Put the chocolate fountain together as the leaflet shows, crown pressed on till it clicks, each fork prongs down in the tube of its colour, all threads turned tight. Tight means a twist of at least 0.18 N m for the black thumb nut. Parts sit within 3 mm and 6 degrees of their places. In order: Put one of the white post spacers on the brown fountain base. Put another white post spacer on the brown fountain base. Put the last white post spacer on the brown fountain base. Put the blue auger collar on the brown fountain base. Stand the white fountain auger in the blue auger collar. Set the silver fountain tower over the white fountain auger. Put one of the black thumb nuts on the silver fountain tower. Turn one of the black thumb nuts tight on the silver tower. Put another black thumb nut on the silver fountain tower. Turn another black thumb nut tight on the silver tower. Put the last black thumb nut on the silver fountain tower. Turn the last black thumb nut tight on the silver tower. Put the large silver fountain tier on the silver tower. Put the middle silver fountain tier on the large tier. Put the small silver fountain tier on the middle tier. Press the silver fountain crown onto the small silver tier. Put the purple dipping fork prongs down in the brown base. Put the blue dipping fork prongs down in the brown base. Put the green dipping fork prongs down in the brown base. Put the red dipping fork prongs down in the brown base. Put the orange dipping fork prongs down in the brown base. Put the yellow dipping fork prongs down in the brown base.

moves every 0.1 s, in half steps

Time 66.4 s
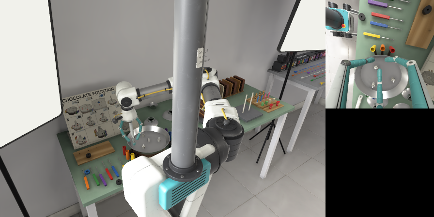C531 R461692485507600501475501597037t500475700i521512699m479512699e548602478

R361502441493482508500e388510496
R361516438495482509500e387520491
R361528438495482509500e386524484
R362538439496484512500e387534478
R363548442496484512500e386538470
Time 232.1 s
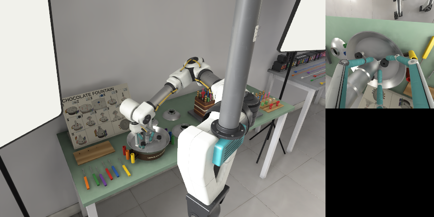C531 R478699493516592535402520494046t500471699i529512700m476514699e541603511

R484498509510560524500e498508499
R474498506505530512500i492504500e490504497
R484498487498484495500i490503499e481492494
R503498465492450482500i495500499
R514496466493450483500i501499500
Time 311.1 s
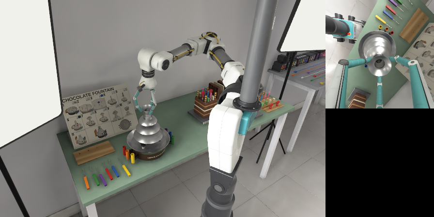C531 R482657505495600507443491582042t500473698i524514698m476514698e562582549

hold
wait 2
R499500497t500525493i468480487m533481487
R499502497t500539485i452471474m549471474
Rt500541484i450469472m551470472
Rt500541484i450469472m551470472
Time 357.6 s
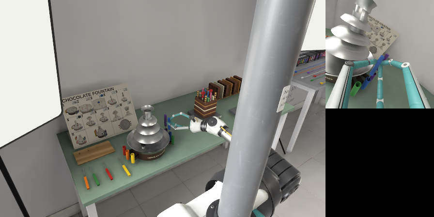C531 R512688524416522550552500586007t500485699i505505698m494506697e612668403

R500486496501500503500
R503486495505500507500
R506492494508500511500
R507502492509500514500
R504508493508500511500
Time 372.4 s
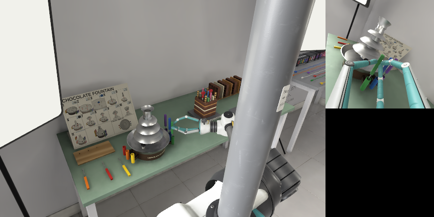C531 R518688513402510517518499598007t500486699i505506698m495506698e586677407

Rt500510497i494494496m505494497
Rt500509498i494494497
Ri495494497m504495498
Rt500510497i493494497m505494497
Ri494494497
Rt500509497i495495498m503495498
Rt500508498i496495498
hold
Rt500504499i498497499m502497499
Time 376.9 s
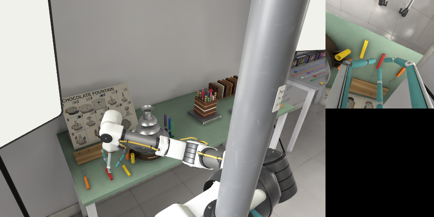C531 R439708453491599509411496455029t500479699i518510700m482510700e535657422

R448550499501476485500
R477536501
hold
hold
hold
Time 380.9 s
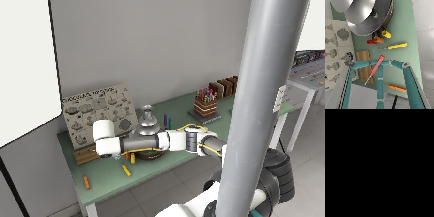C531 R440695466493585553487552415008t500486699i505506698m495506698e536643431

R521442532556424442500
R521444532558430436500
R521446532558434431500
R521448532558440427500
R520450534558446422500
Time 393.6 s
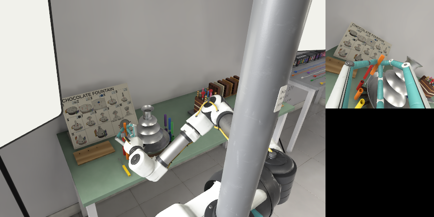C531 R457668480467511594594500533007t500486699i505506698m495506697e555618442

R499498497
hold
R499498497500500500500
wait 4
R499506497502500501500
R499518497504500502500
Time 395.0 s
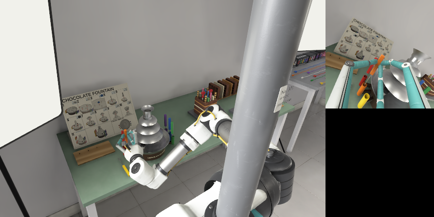C531 R457680481467509594594500533007t500486699i505506698m495506697e554627440

R497552505498498499500
R498542504
R500532500
R499518497
hold
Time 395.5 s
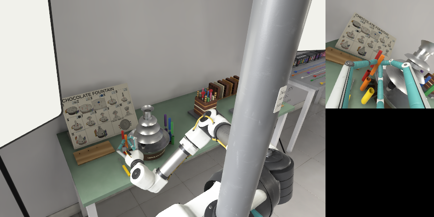C531 R457688482466510594594500534007t500486699i505506698m495506697e553632439

hold
R499500497
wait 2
Rt500505498i496496498m503496498
Rt500499500i499500500m500500501
Ri501501500m499501500
Rt500499500i502501500m498501500
Rt500499500i502501500m498501500
Rt500498500i502501500m497501500
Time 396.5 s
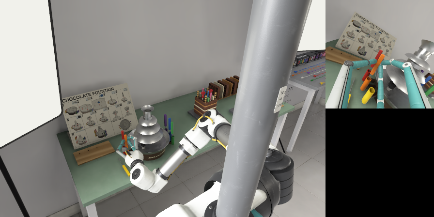C531 R457688482466510594594500534012t500483699i507507698m494508697e553632439

Rt500493500i509504501m491504501
Rt500494500i510503501m490503501
Rt500497500m491502501
Ri504501500m495501501
Ri502501500
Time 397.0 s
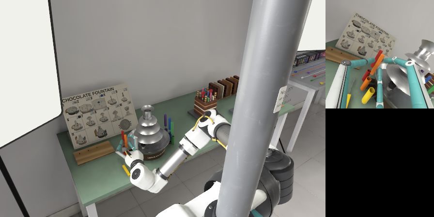C531 R457688482466510594594500534031t500478699i518511699m482511699e553632439

Rt500500501
R503496490500502500500
R506496481
R510496469e516520495
R511494463e522526494
R513492459491502509500t500503499i499499500m502499500e528526495
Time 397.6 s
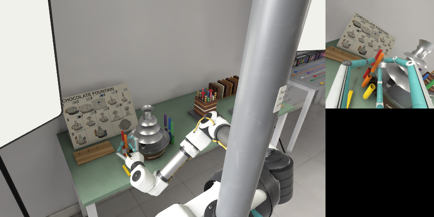C531 R458688478467511594594500533032t500477700i519512699m481511699e554635438

R512490457477504526500t500507498i493495498m507495498e533518497
R509490457457510545500t500502499i500499500m500499500
R504490463440518561500t500498501i501500501
R499492472430526571500
R496492478425532575500m499501501
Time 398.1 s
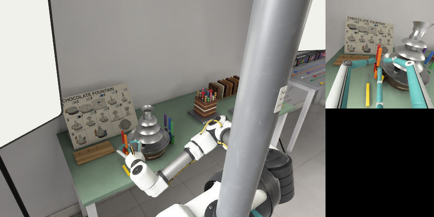C531 R460688470469530590590540518029t500479700i518510699m482510699e562639437

R494496481425540575500
R493498483425546571500e524524490
R492500485427552567500e510524490
R492500489427560563500
R492504489429566559500
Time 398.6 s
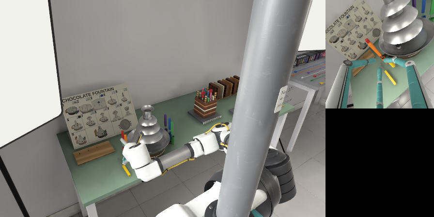C531 R459690466473562574552574458029t500479700i518510700m482510700e566645435

R491506491429570555500
R491510491432576550500
R490512493433580543500
R490518493434586537500
R489522494437588532500
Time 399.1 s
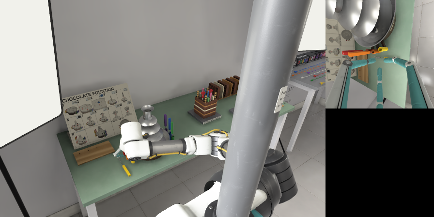C531 R458695463481585548488547413029t500479700i518510700m482510700e560653431

R491528495441592525500
R491536495442596519500
R491552495446594512500
R490568497453588507500
R493572496465568502500
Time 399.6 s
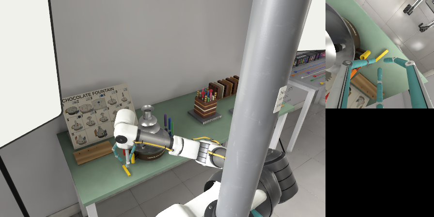C531 R456705461492598518427506432029t500479700i518510700m482510700e547659425

R496562495479544500500
R499540497491522500500
R501518498497508501500
hold
hold
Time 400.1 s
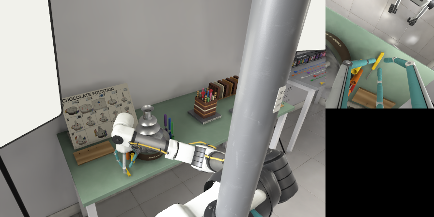C531 R456714460494599509415500448029t500479700i518510700m482510700e544662422

hold
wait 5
R499504497
R498512499
R498522499
R498528499
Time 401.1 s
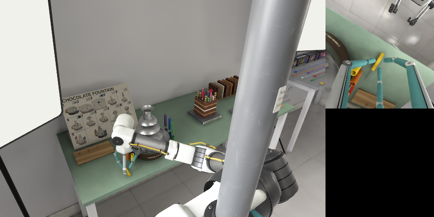C531 R456716460494599509415500448029t500479700i518510700m482510700e544663421

R499526497498500499500
R499522497t500504500i497499500m503498500
R499514497t500506500i496498500m505497500
Rt500506500i496498500
R501502498t500505500i496497500m504498500
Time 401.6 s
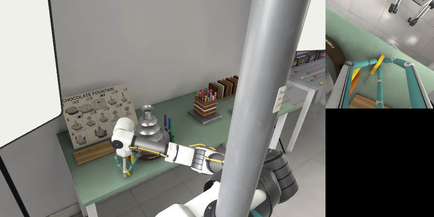C531 R456721460495600508415500448020t500484700i515509700m486508700e544664420

Rt500504499i496497499m505497499
Rt500508497i491495496m509494496
Rt500511495i487492494m513492494
R499498497t500511496i489492495m511492495
Ri491492497m510492496
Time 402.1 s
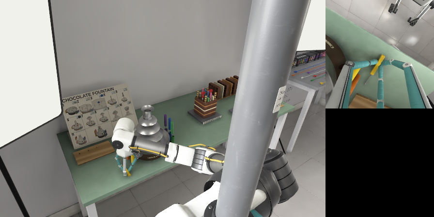C531 R456722460495600508415500448008t500487699i506507697m495507697e544664420

Rt500511497i495493498m505492498
hold
R499494497
R499486497
R499478497i494493497m507493496
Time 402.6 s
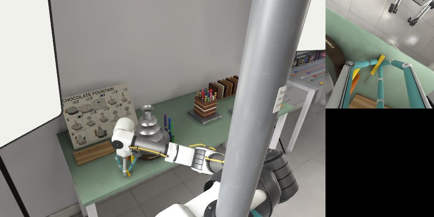C531 R456721460495600508415500448008t500486699i506507697m494507698e544664420

R499470497
R501454498507488499500
R504430500518468501500
R506414501530444500500
R512412502540426497500
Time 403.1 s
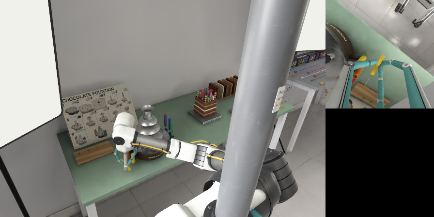C531 R456710461493598516424505435008t500486699i506507697m495507697e547661423

R512420502549414490500
R512428502553410486500
R512436502555410478500
R512440502558412472500
R512444502561414467500
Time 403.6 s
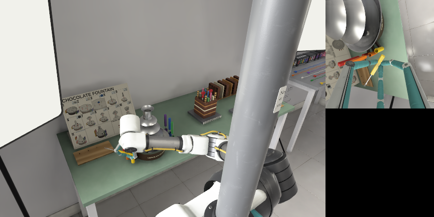C531 R459694464483588545480542411008t500486699i506507697m495507697e559653431

R512446504561418463500
R512450504562422456500
R511452506564428453500
R511456506567432448500
R512456507569436444500m506492497
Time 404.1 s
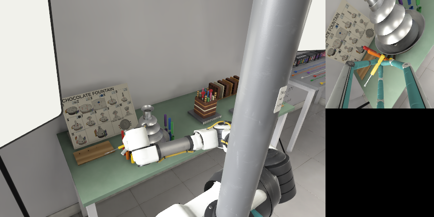C531 R461682468475566570544573447008t500487699i506507697m495507697e567642436

R512460507569442440500
R512462507571448436500
R510464507573454433500
R511466508574460431500
R510470510573468428500
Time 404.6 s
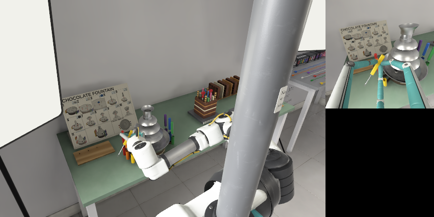C531 R463672471469537587585551509008t500486699i506507697m495507697e569633439

R509476509572474430500
R507484508564482437500
R504496505549488451500
R504502502531494469500
hold
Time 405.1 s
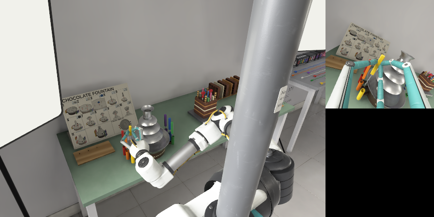C531 R464668474467512594594503533008t500486699i506507697m495507697e565629440

hold
hold
hold
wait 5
R500508496502500501500e498500499
R498520495504500502500
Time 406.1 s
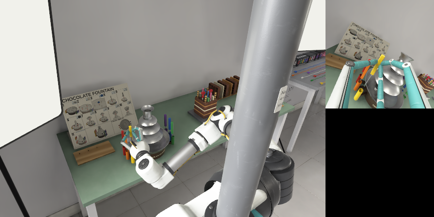C531 R465669474467511594594500533008t500486699i506507697m495507697e565629440

R498536495
R498548495503500504500
R498554499501500503500
R498558504
R497554505498500499500
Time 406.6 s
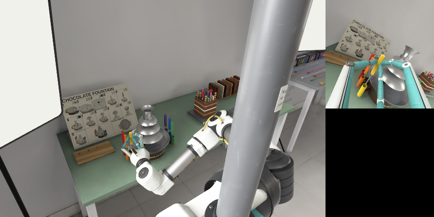C531 R464679474467509594594501533008t500486699i506507697m495507697e562634439

R497552505
R496542503
R498534499
R499520497
hold
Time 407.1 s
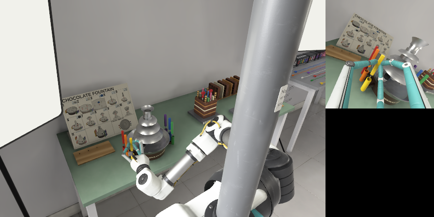C531 R464688475467509594594501533008t500486699i506507697m495507697e561638437

Ri493493497m505492498
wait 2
Rt500506498i497496498m502496498
Rt500501500i500500499m500500499
Rt500499500i501500500m499500500
Rt500498500i501501500m498501500
Ri502501500m497501500
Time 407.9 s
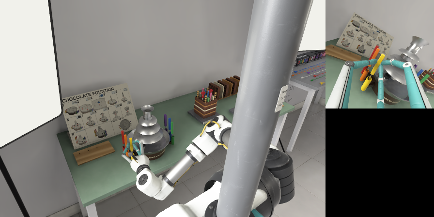C531 R464689475467510594594501533011t500484699i507508697m495508697e561639437

Rt500498500i502501500m497501500
Rt500494500i508503501m491503501
Ri509503502m490503502
Ri508502502m491502502
Ri505501501m495501501
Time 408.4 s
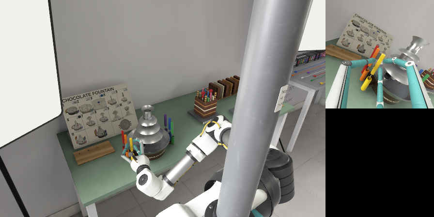C531 R464689475467510594594501533029t500478699i517511699m483511699e561639437

hold
hold
R502496492m499500500
R506496481
R510494469
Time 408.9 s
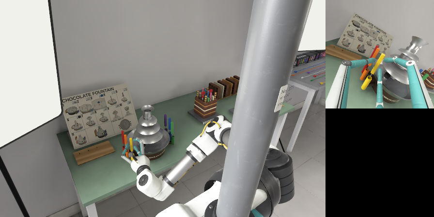C531 R464689473467510594594501533032t500478699i519511699m481511699e561639437

R511494463
R516488450500500500500t500494500i505503500m495503500e504502500
R525480429t500488500i510506500m490506500e504504500
R531466410t500487500i511506500m489506500e515518494
R534454403i508504500e522530489
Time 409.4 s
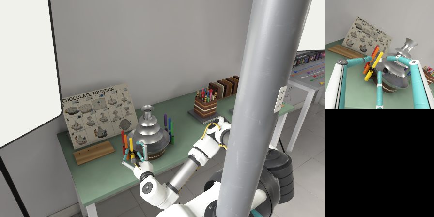C531 R469685460466510594594501534056t500465699i529517699m471517699e562640437

R531452414e517528489
R524460435
R513474459
R504486480
hold
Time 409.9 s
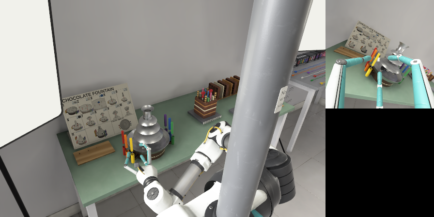C531 R473679449467510594594501533060t500464699i531518699m469518699e563644435

hold
hold
hold
hold
hold
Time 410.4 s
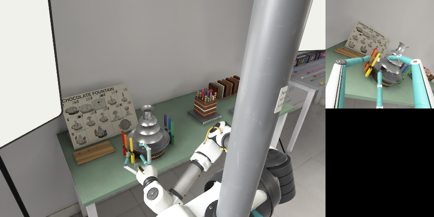C531 R473679449467510594594501533060t500464699i531518699m469518699e563644435

hold
hold
hold
hold
hold
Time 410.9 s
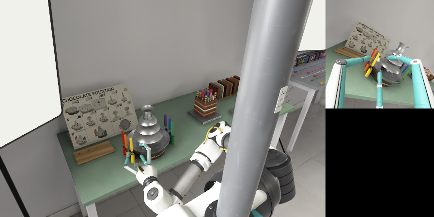C531 R473679449467510594594501533060t500464699i531518699m469518699e563644435

done
